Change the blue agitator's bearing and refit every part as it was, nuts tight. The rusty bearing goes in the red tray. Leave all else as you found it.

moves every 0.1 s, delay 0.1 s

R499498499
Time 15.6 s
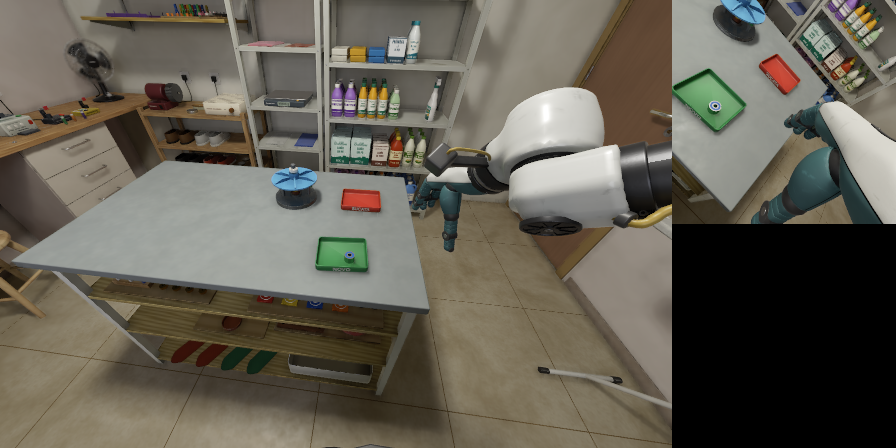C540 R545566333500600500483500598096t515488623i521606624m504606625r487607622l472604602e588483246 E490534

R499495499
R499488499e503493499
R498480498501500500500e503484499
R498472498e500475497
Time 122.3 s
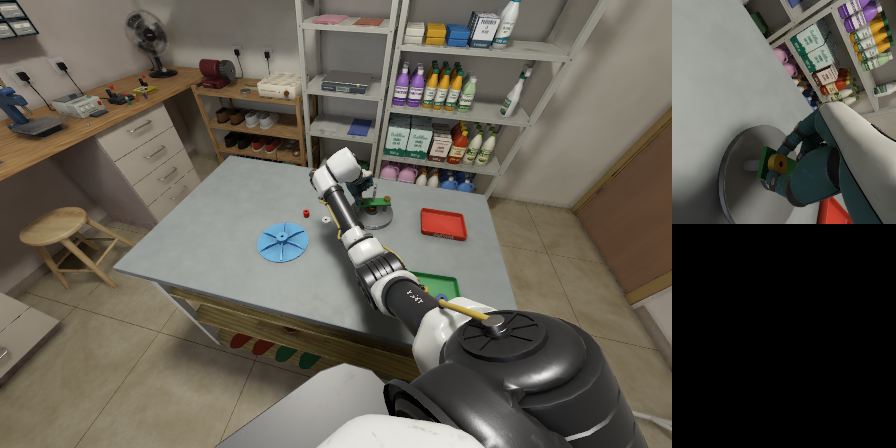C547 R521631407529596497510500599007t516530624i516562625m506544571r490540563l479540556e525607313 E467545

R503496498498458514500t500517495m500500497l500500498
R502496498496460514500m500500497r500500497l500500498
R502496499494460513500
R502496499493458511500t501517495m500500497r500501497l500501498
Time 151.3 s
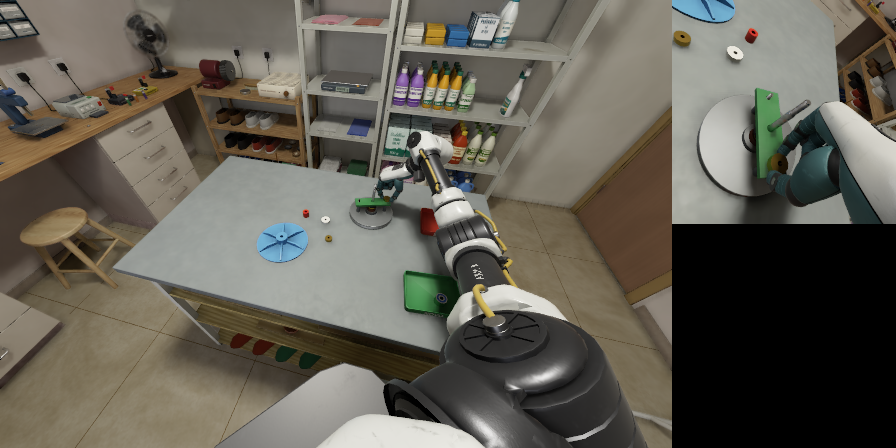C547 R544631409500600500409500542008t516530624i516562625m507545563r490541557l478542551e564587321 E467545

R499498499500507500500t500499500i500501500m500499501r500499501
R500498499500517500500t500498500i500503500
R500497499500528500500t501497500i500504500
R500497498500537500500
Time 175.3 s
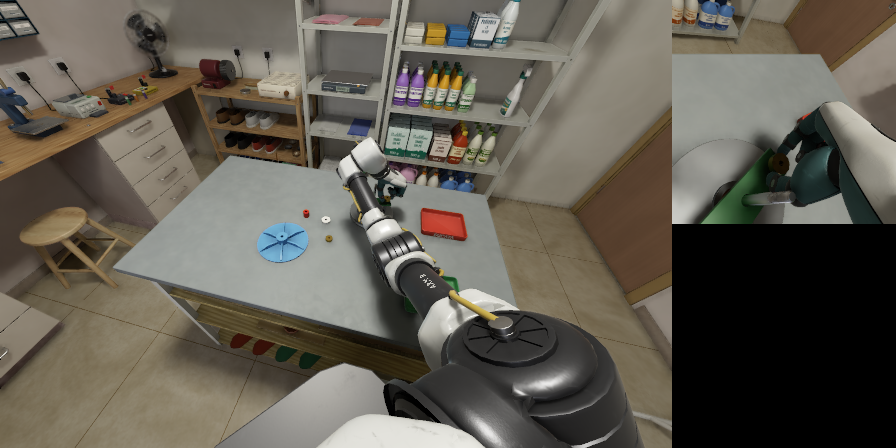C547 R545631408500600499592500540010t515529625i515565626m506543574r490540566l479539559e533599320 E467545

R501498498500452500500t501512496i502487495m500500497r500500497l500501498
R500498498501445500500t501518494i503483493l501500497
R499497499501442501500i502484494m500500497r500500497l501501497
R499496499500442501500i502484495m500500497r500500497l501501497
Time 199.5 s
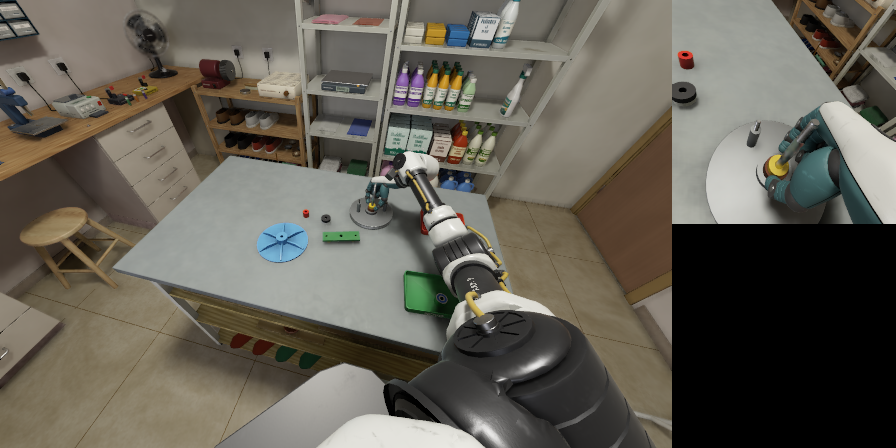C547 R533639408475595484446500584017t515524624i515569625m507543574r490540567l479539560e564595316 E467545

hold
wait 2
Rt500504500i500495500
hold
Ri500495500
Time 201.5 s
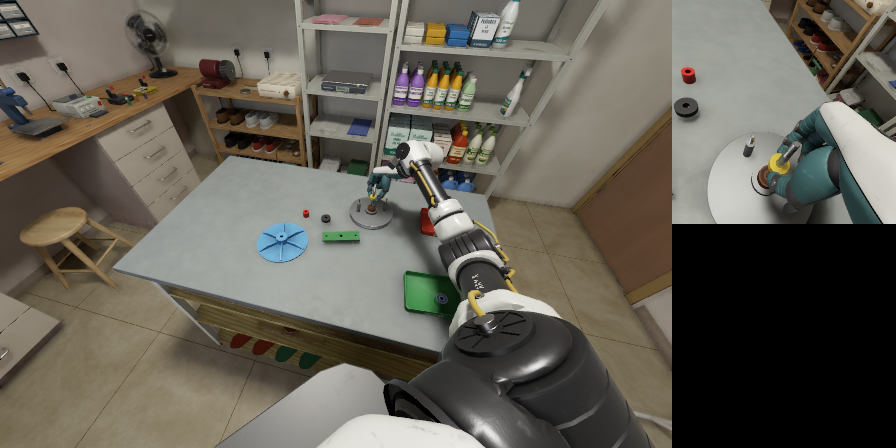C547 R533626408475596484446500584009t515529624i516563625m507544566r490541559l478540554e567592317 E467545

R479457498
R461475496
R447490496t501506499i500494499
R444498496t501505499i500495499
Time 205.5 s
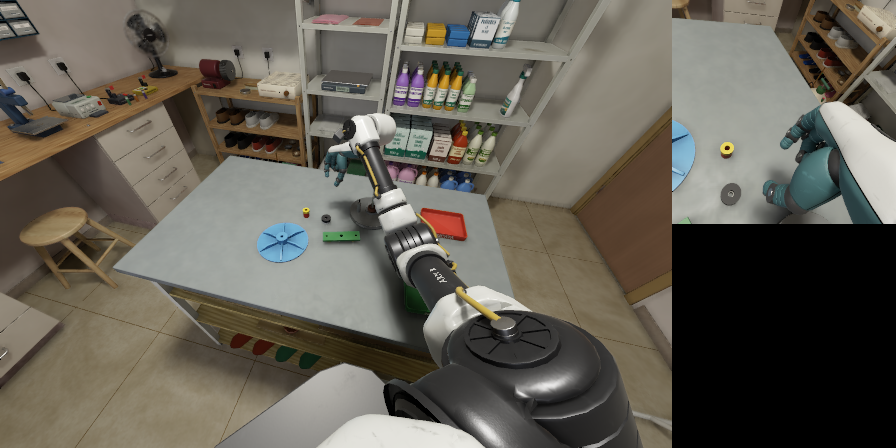C547 R500610408476596484446500584025t515519624i515575625m506543574r490541565l478539560e541594323 E467545

R557500504
R556500504
R555500504
R546500504
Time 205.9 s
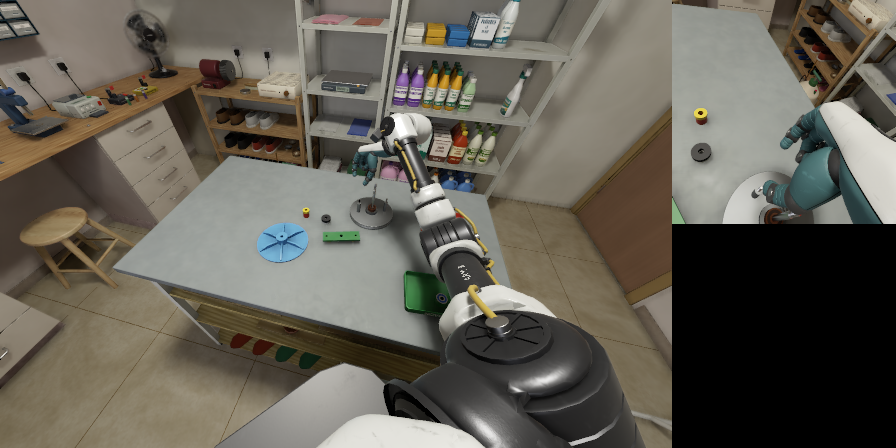C547 R523611410476596484446500584025t515519624i515575625m506543574r490540566l478539560e558589322 E467545

R535500502
R521499500
R509498499
hold
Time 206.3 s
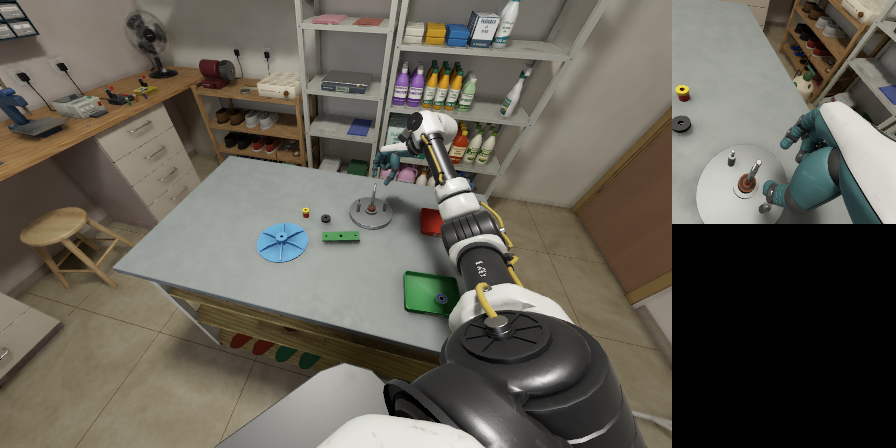C547 R538612412476596484446500584025t515519624i515575625m506543574r490540566l478539560e566584322 E467545

hold
hold
R497505496t500501500
R493513494t500505499i500496499m500500499l500500499
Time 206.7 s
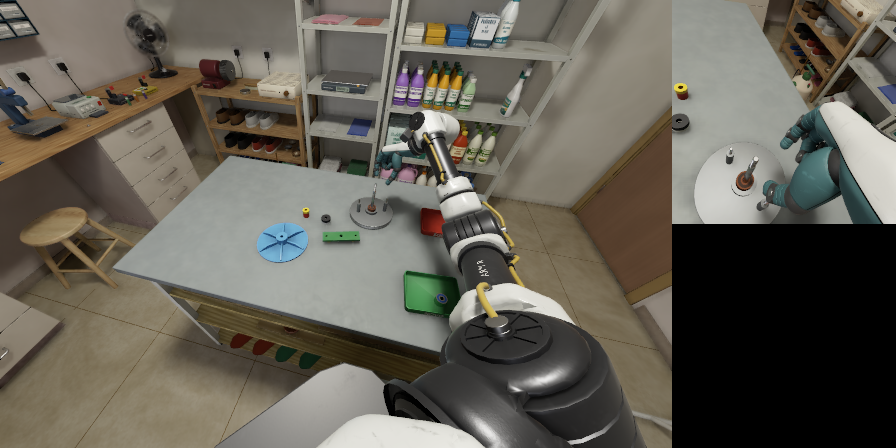C547 R538612412476596484446500584025t515519624i515575625m506543574r490540566l478539560e566584322 E467545

R489524492t500502500i500498500m500500501l501500500
R487531491t500504500i500496500m500500499
R489538491t500499500i500501500m500500501
R492541493i499500500
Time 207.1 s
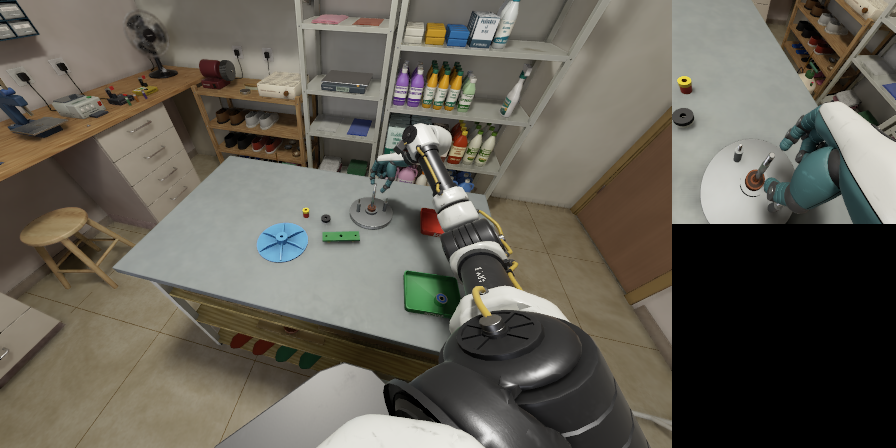C547 R535621410476596484446501584021t515522624i515573625m506543574r490540566l479539559e566589319 E467545

R496538496i500501500
R498532498
R500523498
R500515498
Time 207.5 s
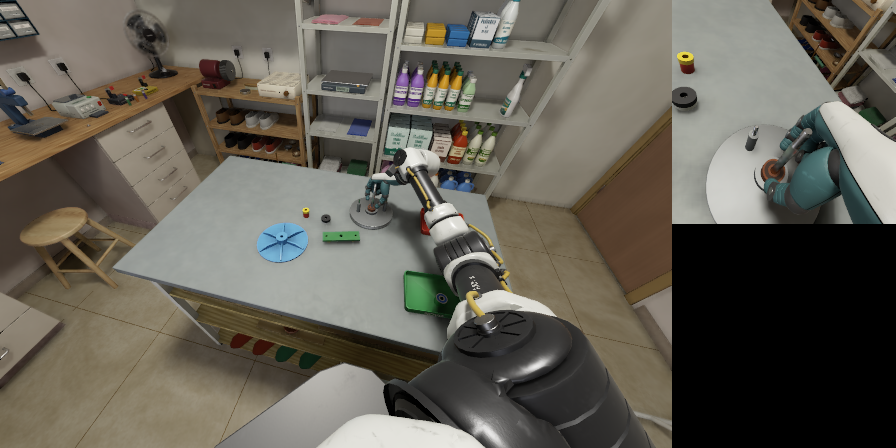C547 R533637408476596484446500584022t515521624i515573625m506543575r490540566l479539560e564595317 E467545

R500506498
hold
hold
hold
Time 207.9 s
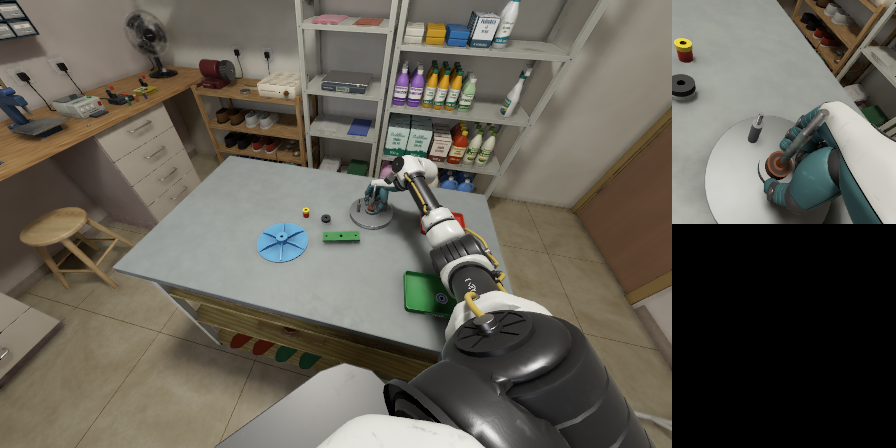C547 R533641408476596484446500584022t515521624i515573625m506543575r490540566l479539560e562596316 E467545

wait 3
R499497499
hold
hold
R500498498
hold
hold
Rt500504500i500496500
hold
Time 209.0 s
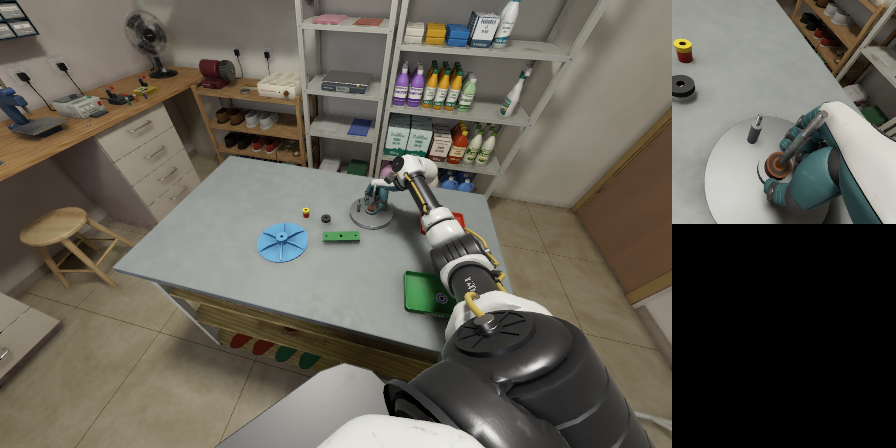C547 R533641408476596484446500584022t515521624i515573625m506543575r490540566l479539560e562596316 E467545

Rt500504500
Rt500503500i500496500
Rt500503500
Rt499498500i499496500
Rt500498500i500496500
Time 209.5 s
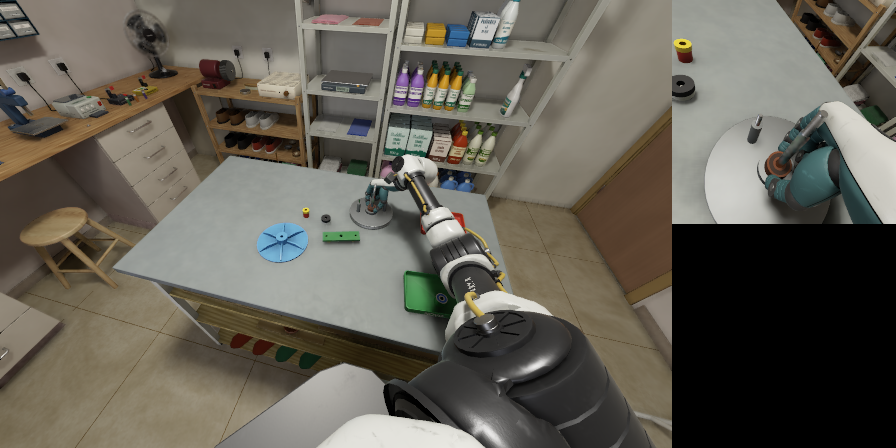C547 R533641408476596484446500584015t515525624i516567625m506543575r490540566l479539560e562596316 E467545

Rt499500500i499500500
Rt501517496i502485495m500500498r500500499l500500499
Rt503533488i505470487m500500497r500500497l500500497
Rt506543480i508460479m500500497
Rm500500497r500500497l501500497
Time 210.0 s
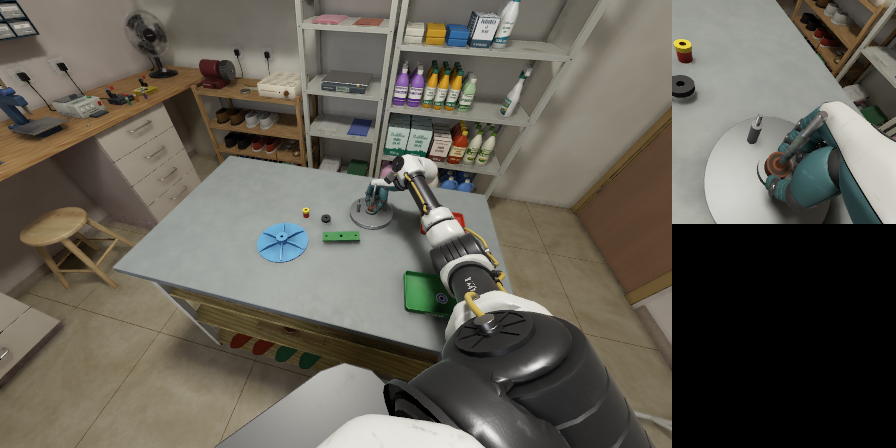C547 R533641408476596484446500584014t515525624i515566625m506543572r491540564l479539558e562596316 E467545

Rt505540482i507462481m500500497r500500497l501501497
Rt503533487i505469486m500500497
Rt503529490i505472489m500500497r499500497l500500498
Rt503528490i504473489m500500497r499500497l500500498
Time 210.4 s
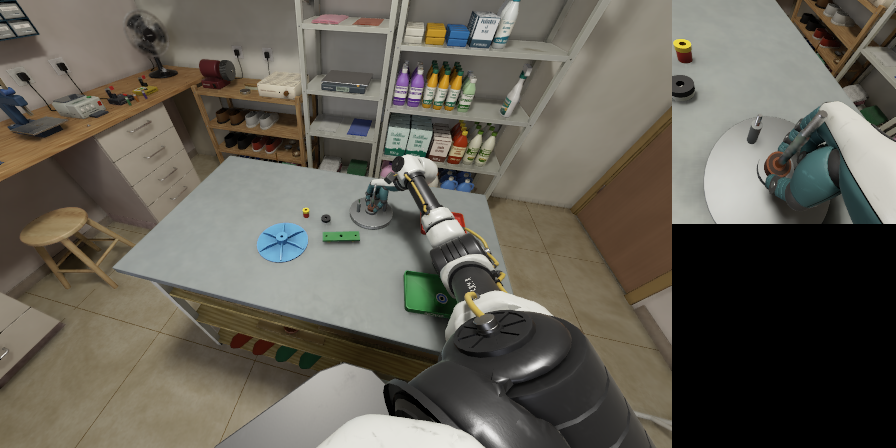C547 R533641408476596484446500584014t516526624i516567625m506543569r491540561l480540554e562596316 E467545

R498495497t501529489i501472488m500500497l500500498
R498491497t502532487i498469486m500500497r500501498l500501498
R502488500t506536485i504465483m500500497
R502485501t508540482i506461480m500501498r500501499l500501499
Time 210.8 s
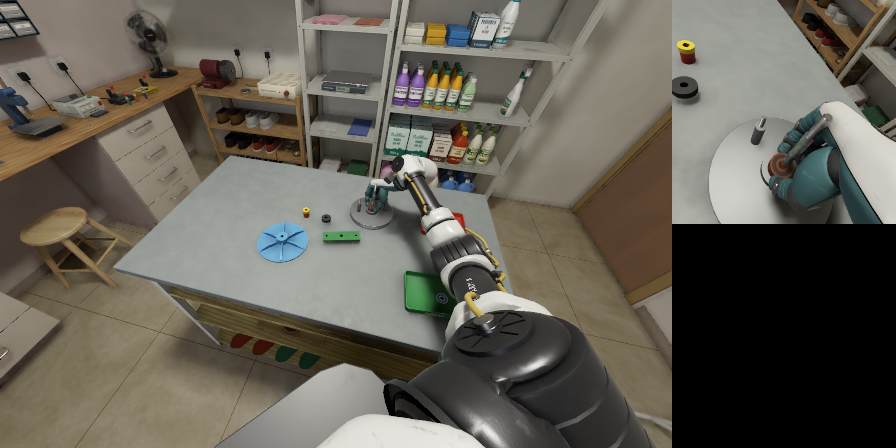C547 R533641408476596483445501584013t511527624i516567626m506544565r490540558l479540552e563596316 E467545

R501476500t508541480i506459478m500501498r500501499l500501499
R500464499m500501499
R500462498t510544479i507461478r500501499
R500461500
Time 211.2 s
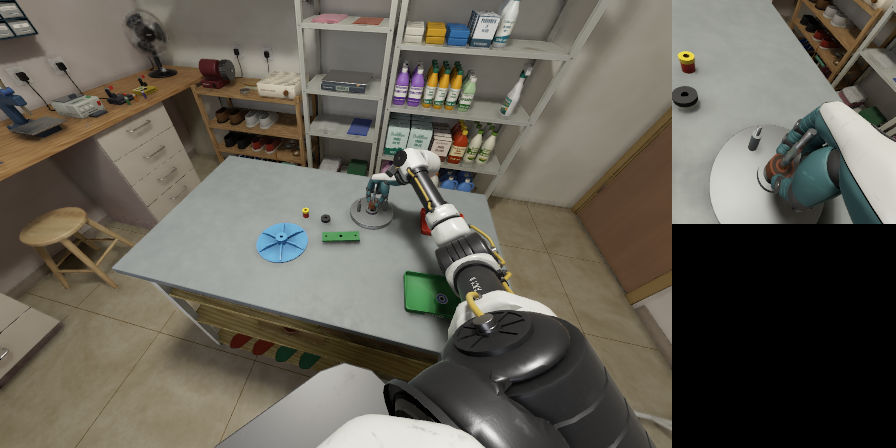C547 R532633407476596484446501584010t509529623i517564625m506545563r490541557l478541551e565594316 E467545

R500472500
R501485500i508460478r499502499
hold
hold
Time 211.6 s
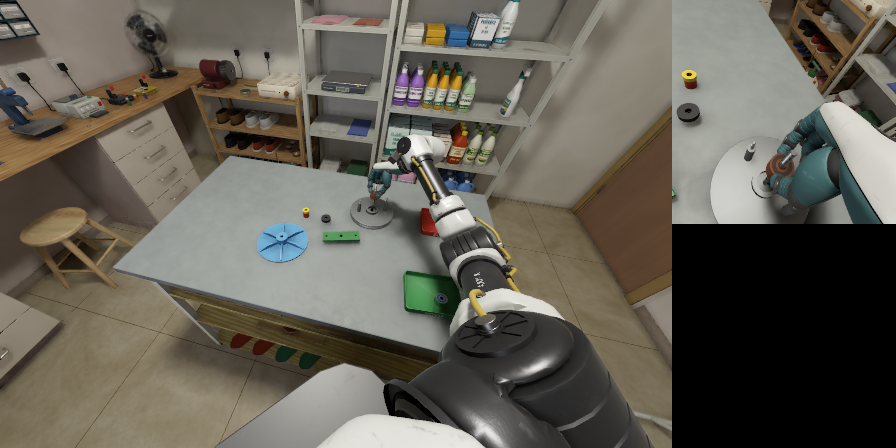C547 R533625408476596484446500584010t511528624i516564625m506545563r490543556l478541551e567591318 E467545

R500488499t509540481i507462480
R500476499t508533486i506469486
R500460499t507529490i505473490
R502452499501501500500t506525492i503477492
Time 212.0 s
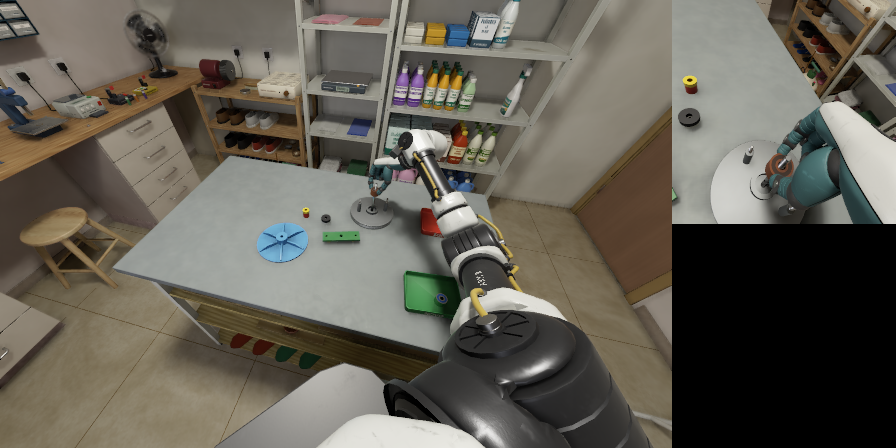C547 R533619408476596484446501584011t512528624i515564625m506545563r490543556l478541551e567590318 E467545

R508461498500506500500t505523493i504479492
R515478496500512500500t504521494i504480493
R520494495500517500500t503519495i503481494
R521504495500518501500i502483495
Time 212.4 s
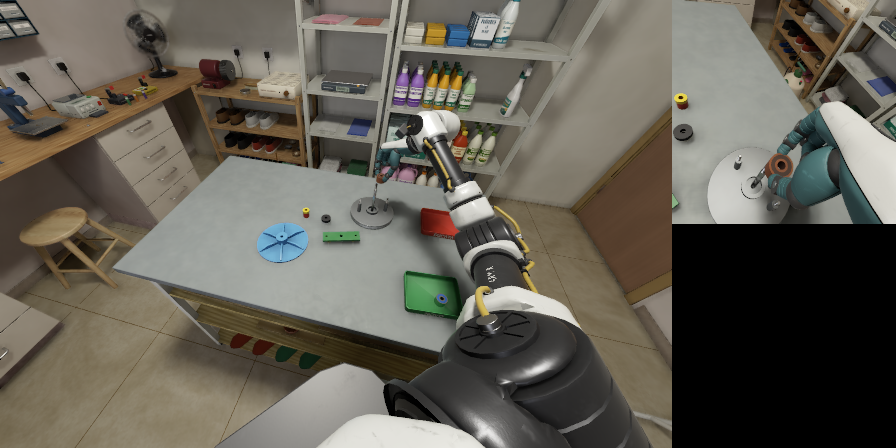C547 R537607408474596487455500589012t513527624i516564625m506545563r490543556l478541551e572585318 E467545

R520511496500519501500t503518495
R519511496500520500500i503483495
R518509496500520500500t502516495
R519507496500520500500i503483495
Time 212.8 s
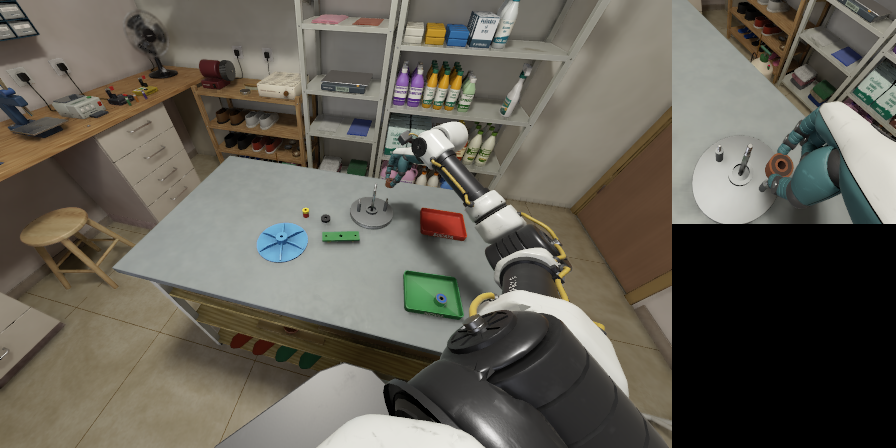C547 R545611407471596494481500598012t513528624i516565626m506545563r490543556l478541551e584583310 E467545

R519508496500520500500
R519508496500520500500
R519507496500520500500t503516496i502484495
R519507496500519500500
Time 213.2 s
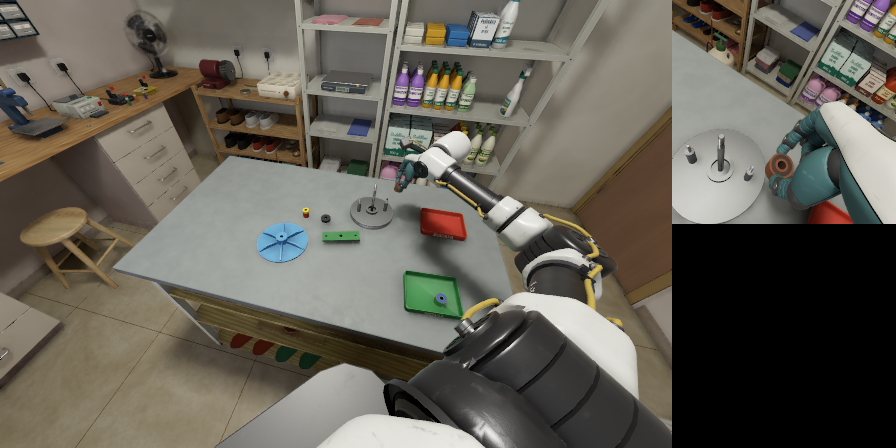C547 R553615407471596503509500600012t511528624i516565626m506545563r490543556l478541551e593578305 E467545

R518507496500519500500i501484495
R518507496500520500500
R519507496500520500500
R519507496500520500500
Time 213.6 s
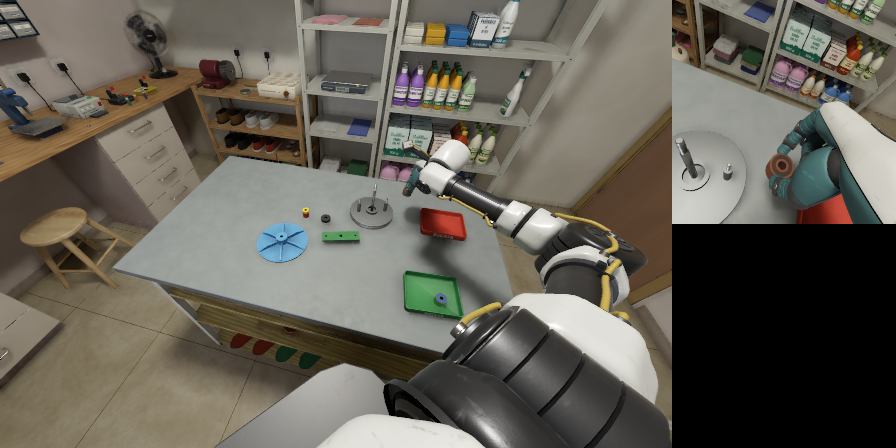C547 R560619406472596510535500593012t511528624i515565626m506545563r490543556l478541551e597573302 E467545

R519508496500520500500
R518508496500520500500
R519508496500520499500
R518508496500520499500
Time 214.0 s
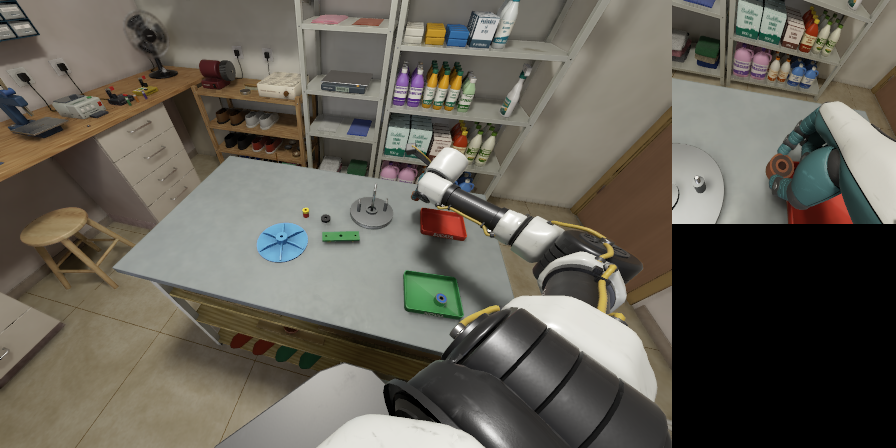C547 R568623405476595518560500580012t511528624i515565626m506545563r490543556l478541551e597575301 E467545

R518507497500519500500
R518507497500520500500
R519507497500520500500t502516496
R518508496500520500500
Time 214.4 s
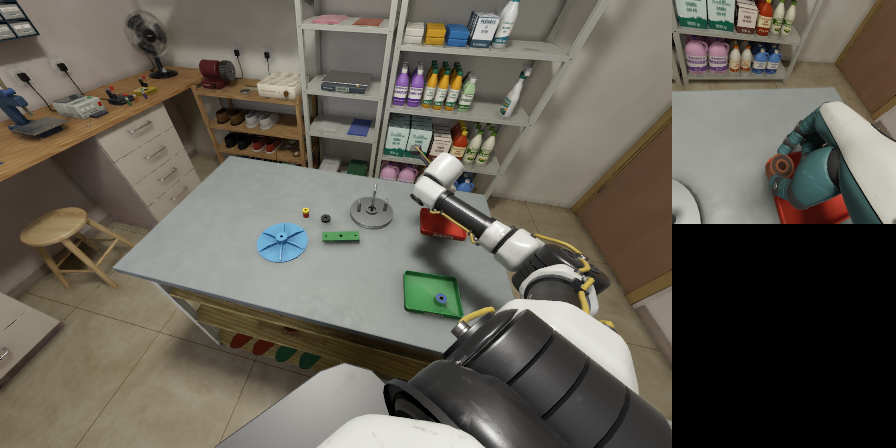C547 R576626405482596523580500561012t511528624i515565626m506545563r490543556l478541551e593584300 E467545

R518508497500520500500
R518508497500520499500
R518507497500519499500
R517508497500519500500
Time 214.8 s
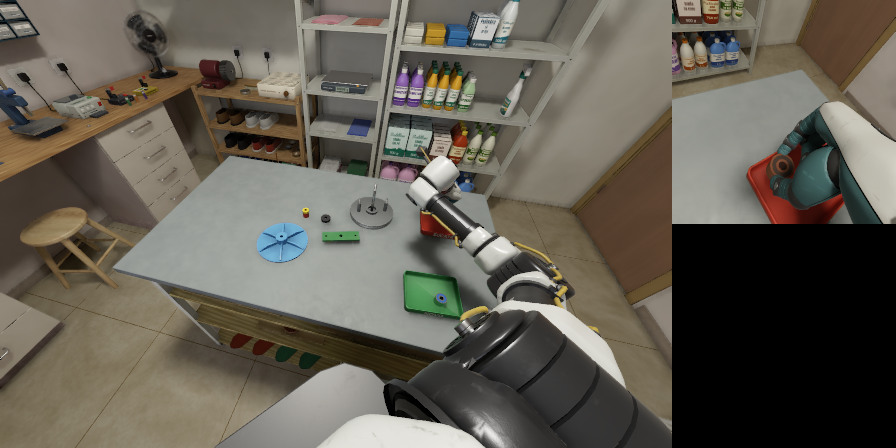C547 R584630404489596527593500537012t510528624i515565626m506545563r490543556l478541551e586592302 E467545

R516511497500517500500
R513516497500514500500
R508522497500509499500
R503524498
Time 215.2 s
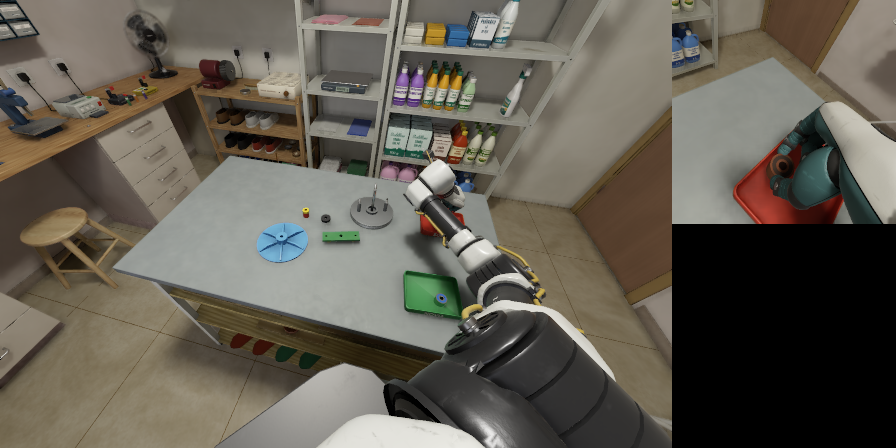C547 R591637404495596529599501515012t510528624i515565626m506545563r490543556l478541551e579597304 E467545

R500520499
R500512499
R499505499
R500502498
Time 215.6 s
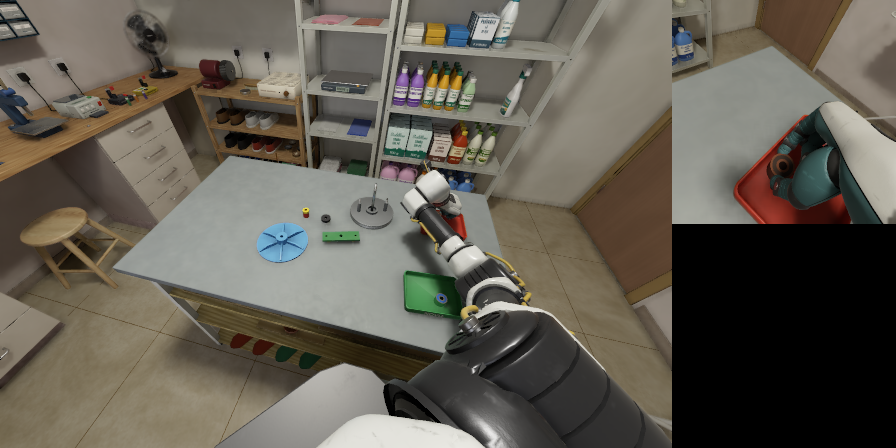C547 R591644404496596529599500514012t510528624i515564626m506545563r490543556l478541551e574601305 E467545

hold
hold
R500501499500499501500t501508499i501492498
R499500498t499500500i500500501
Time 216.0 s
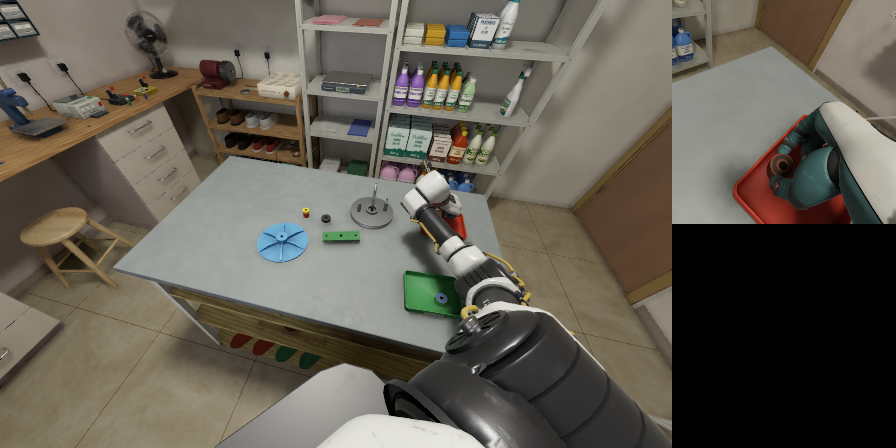C547 R592644404496595529599499514012t510528624i515564626m506545563r490543556l478541551e574601305 E467545

R499500498t500498500i500502500
R499499498499501500500t500496500i500504500
R499497499t502490500i500510499m500500502r500499502l500499502
R499492499t504492500m500497504r501496503l501497503
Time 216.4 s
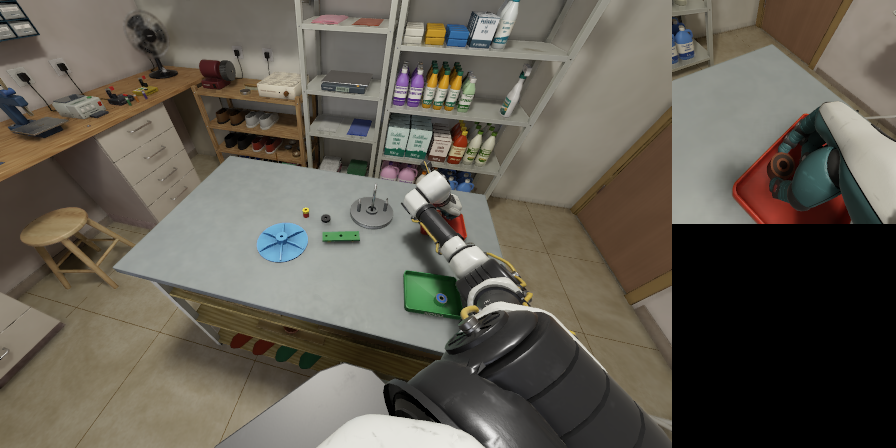C547 R591644404496596529599500514017t510524624i515568626m506545563r490543556l478541551e575601304 E467545

R499487499t504496500i500506500m500498508r500499505l501498505
R500480499i500501500m500499507r500499503
R500473499m500501506r500500506
R500468498t501501500m500501504l500500502
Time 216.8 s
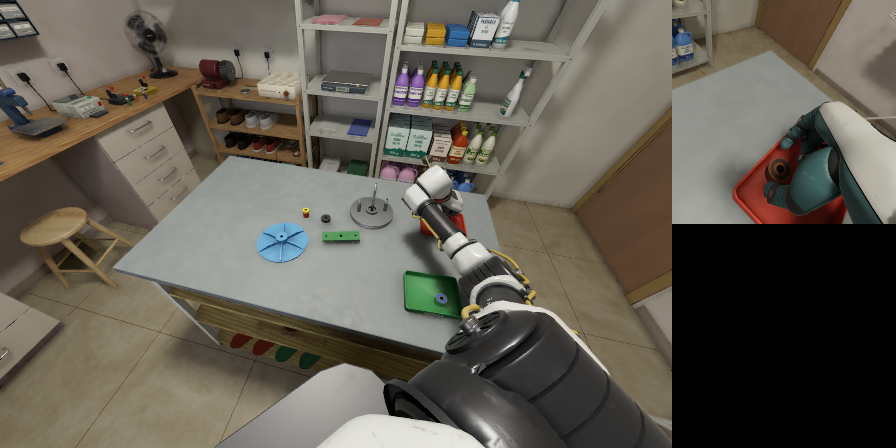C547 R591639404496596529599500514026t514518624i515575626m506543571r490541561l479539556e576599305 E467545

R499471498r500500504
R499478499r500500502l500500502
R499488499
Rl501500502
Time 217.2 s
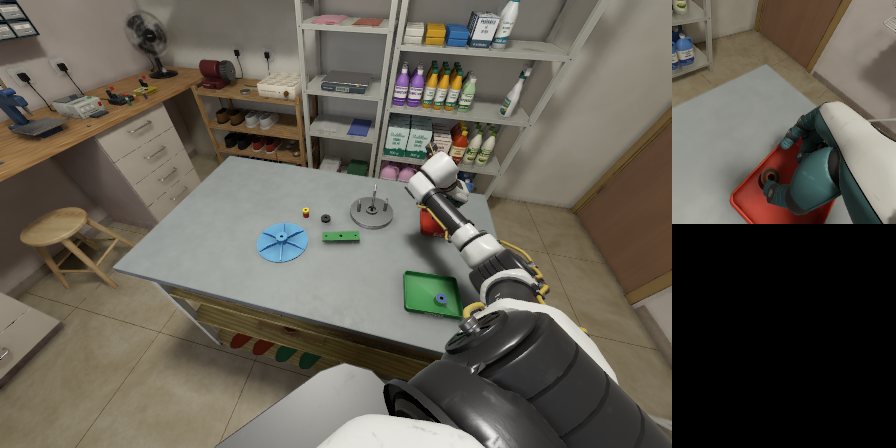C547 R591629404496596529599500514025t515519624i515575626m506543574r490540565l478539558e580595306 E467545

hold
hold
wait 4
B500500497
B500500488
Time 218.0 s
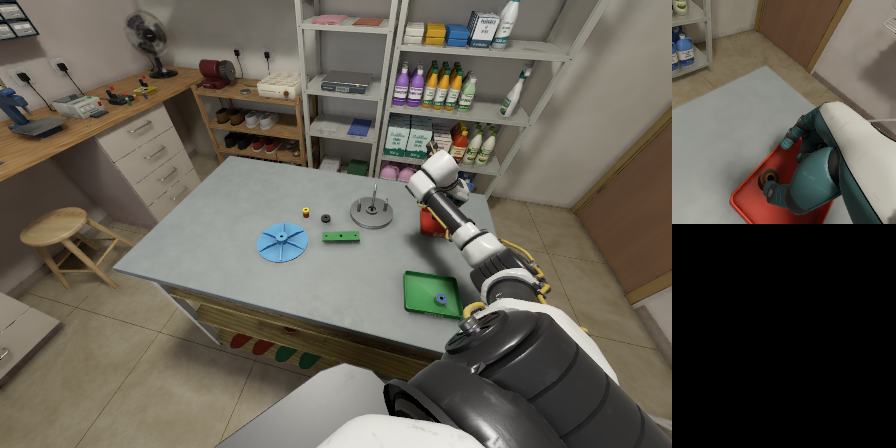C547 R591629404496596529599500514025t515519624i515575626m506543574r490540566l479539559e580594306 E467545

B500500475
B500500461
B500500449
R500498498 B500500440
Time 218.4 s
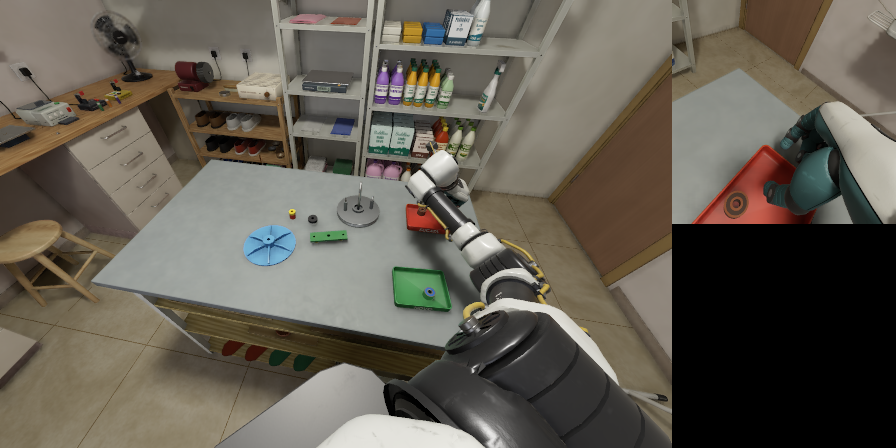C547 R591629404496596529599500514025t515519624i515575626m506543574r490540566l479539559e578594307 E467545

B500500432
B500500427
B500500424
B500500424
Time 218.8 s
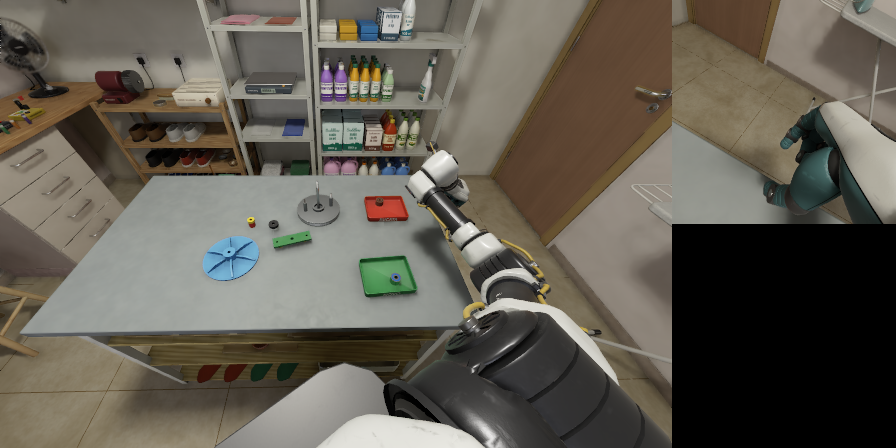C547 R591629404496596529599500514025t515519624i515575626m506543574r490540566l479539559e578594308 E467545

B500500425
B500500432
B500500439
B500500449
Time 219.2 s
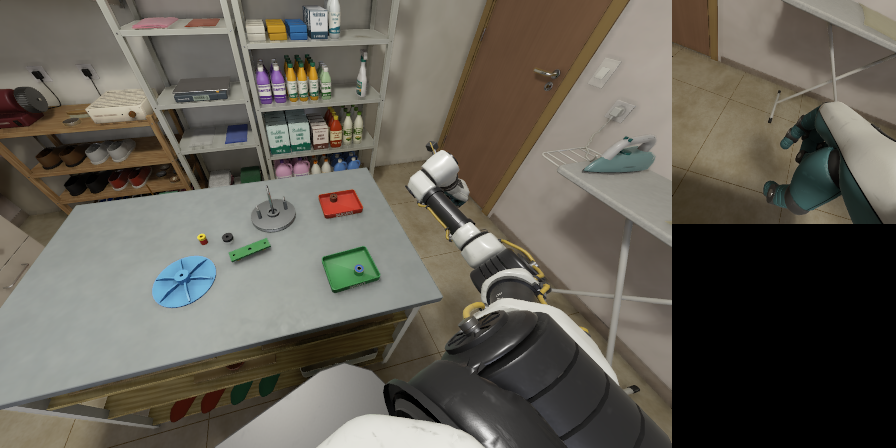C547 R591629404496596529599500514025t515519624i515575626m506543574r490540566l479539559e578594308 E467545

B500500460
B500500472
B500500485
hold
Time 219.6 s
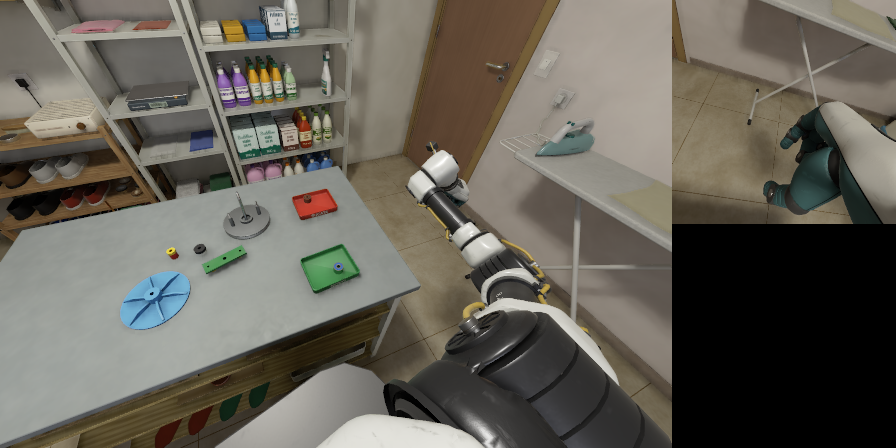C547 R591629404496596529599500514025t515519624i515575626m506543574r490540566l479539559e579594306 E467545

hold
hold
hold
hold
R497489497
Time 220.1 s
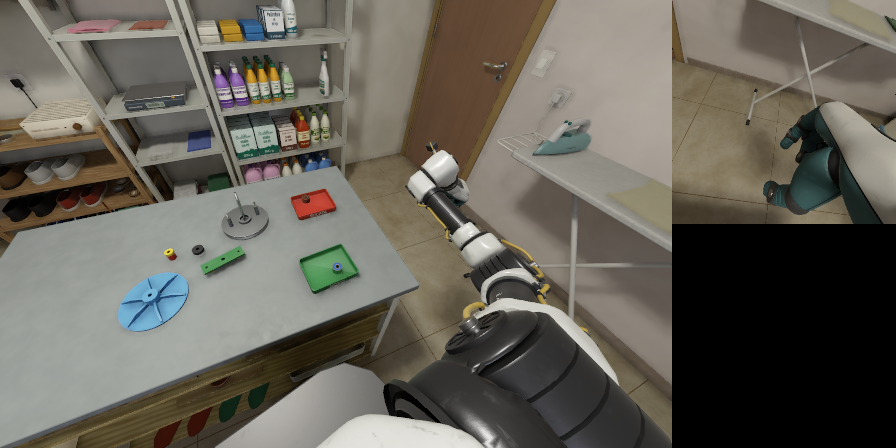C547 R591629404496596529599500514025t515519624i515575626m506543574r490540566l479539559e580594306 E467545

R493481494500499500500
R479481486500494500500
R465489477500489500500
R456495470500486500500
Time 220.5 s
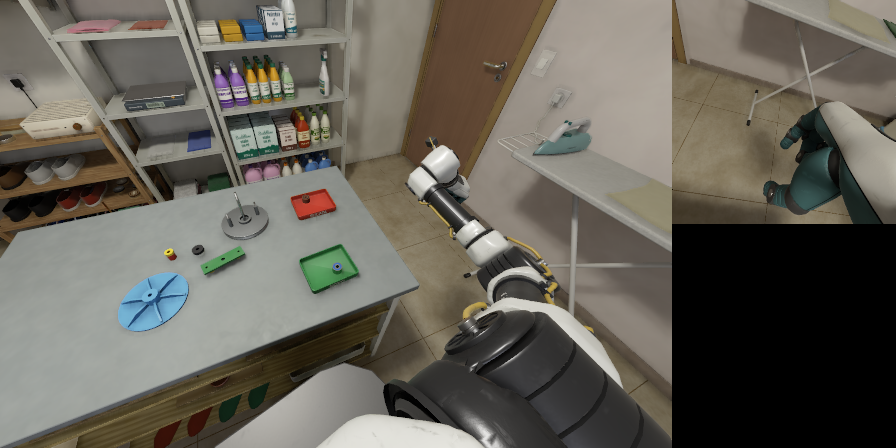C547 R588624401495596529599500517025t515519624i515575626m506543574r490540566l479539559e584592304 E467545

R453498468500486500500
R451499468499485500500
R450499469499485501500
R451499470500485501500
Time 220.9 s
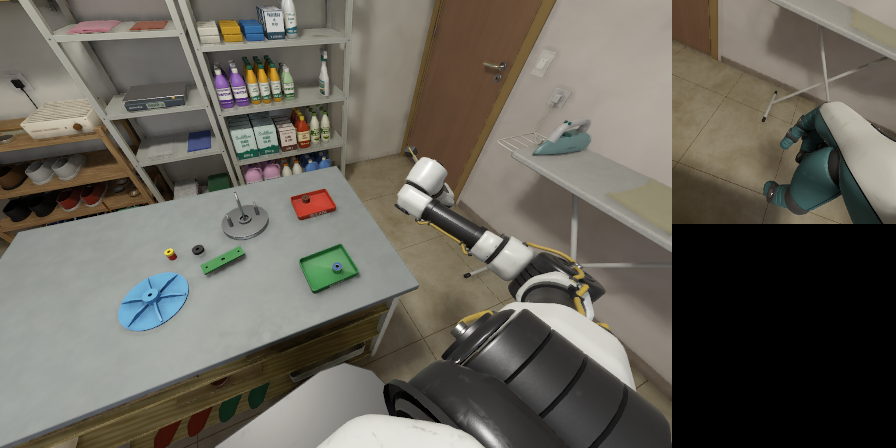C547 R569623389490596527594499535025t515519624i515575626m506543574r490540566l479539559e592588298 E467545

R450499469500485500500
R451500470499485500500
R451499471499485500500
R451499470500485500500
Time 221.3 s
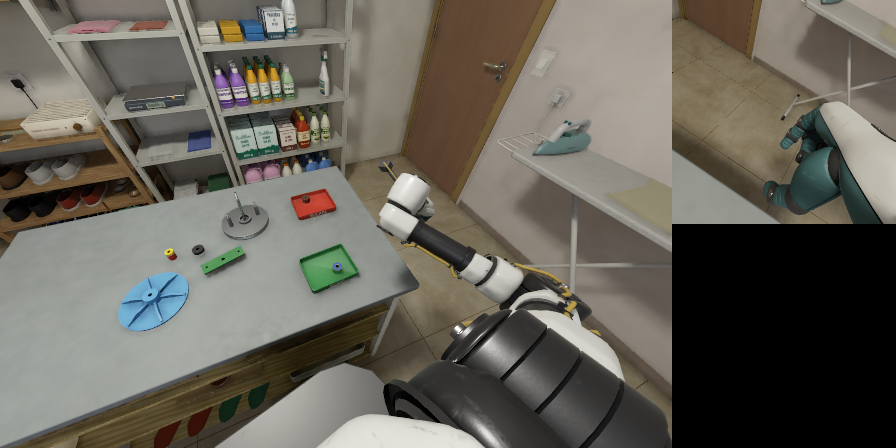C547 R550623377485596525584500554025t515519624i515575626m506543574r490540566l479539559e588599293 E467545

R450499470500486500500
R451500470500486500500
R452502470500485500500
R456506473500484500500
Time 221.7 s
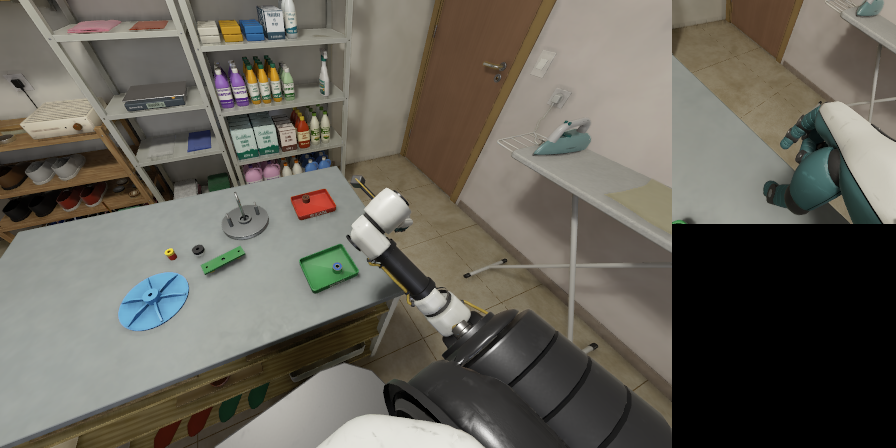C547 R531623365480596521572500569025t515519624i515575626m506543574r490540566l479539559e564620283 E467545

R464508478500484500500
R477507486500482500500
R489504493499481501500
R495502496499480501500
